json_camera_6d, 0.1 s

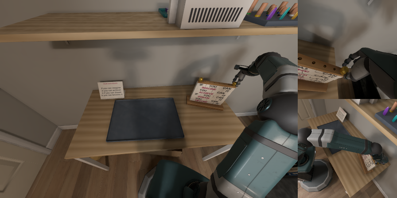R 581 -108 665, 0 66 75, 57 -61 54, 4, tips 3 33 124, 25 60 125, 7 44 72. Base. Head 26 49. Camera 1437, 0 -66 -75
{"arm": {"position": [0.581, -0.108, 0.665], "rotation": [-0.821, -0.429, 0.377, 0.571, -0.615, 0.545], "gripper": 0.004, "thumb": [0.003, 0.033, 0.124], "index": [0.025, 0.060, 0.125], "middle": [0.007, 0.044, 0.072]}, "base": [0.000, 0.000, 0.000], "head": [0.445, 0.848]}

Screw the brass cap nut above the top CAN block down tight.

{"arm": {"position": [0.582, -0.108, 0.664], "rotation": [-0.821, -0.430, 0.377, 0.572, -0.614, 0.544], "gripper": 0.000, "thumb": [0.014, 0.037, 0.123], "index": [0.020, 0.057, 0.123], "middle": [0.007, 0.044, 0.071]}, "base": [0.000, 0.000, 0.000], "head": [0.446, 0.848]}
